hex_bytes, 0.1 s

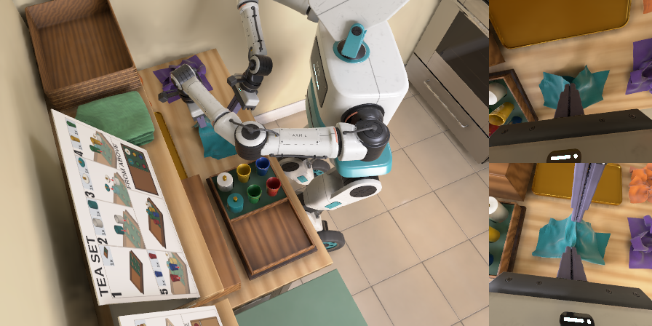R -36 1154 836, -43 89 -17, -37 0 93, 2. L -122 1138 805, 14 99 6, -38 0 93, 2. Base. Camera 1230, 2 87 49, 100 -3 0

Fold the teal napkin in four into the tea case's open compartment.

8328037AD7F5800816FFF8118047CA80A825817FFF800800800
